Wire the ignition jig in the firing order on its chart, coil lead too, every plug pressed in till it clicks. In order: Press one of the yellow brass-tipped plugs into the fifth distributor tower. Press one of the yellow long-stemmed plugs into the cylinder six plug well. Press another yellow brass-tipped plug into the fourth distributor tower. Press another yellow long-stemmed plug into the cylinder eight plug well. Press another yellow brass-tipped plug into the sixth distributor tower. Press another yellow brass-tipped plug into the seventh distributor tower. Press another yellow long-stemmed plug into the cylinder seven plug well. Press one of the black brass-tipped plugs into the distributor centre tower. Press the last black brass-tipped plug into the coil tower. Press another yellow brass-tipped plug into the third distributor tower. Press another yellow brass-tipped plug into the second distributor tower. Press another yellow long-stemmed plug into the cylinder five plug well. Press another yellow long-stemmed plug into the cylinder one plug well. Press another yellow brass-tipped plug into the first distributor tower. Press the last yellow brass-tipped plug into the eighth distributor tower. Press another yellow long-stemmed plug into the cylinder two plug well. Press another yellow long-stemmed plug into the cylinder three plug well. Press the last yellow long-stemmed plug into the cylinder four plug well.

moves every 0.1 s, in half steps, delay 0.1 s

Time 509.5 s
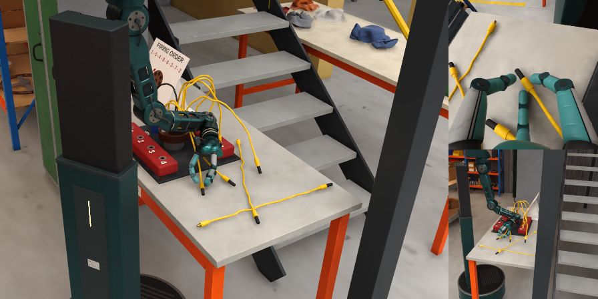C531 R497767653488571431451556567030t500477652i520512652m480512653e448709669

R498506499
hold
hold
Rt500502500i498499500m501500501
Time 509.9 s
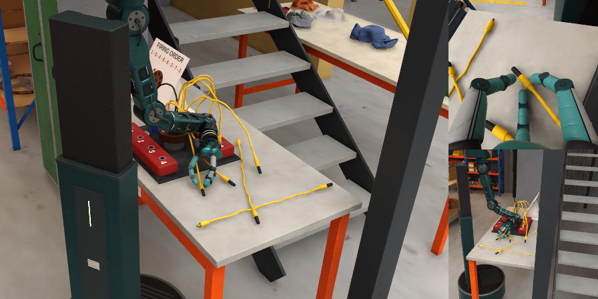C531 R497769653488572431451556567028t500477652i520512652m482510652e448709669

Rt500508500i496498500m503498501
Rt500509500i496498500
Rt500504500i496497500m504498500
Rt500503500i496497500m504498500
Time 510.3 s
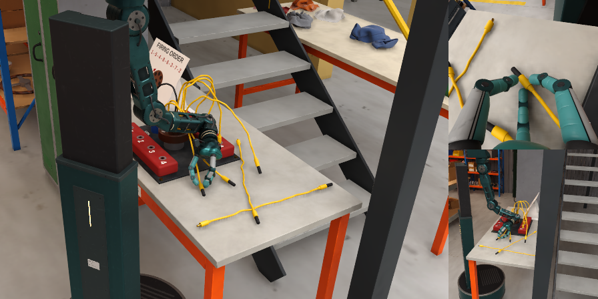C531 R497769653488572431451556567020t500483652i517510653m485509653e448709669

Ri496497500
R500500500t500503499i497498498m503498498
Rt500507496i491495494m509495494
Rt500511494i486492490m515491490
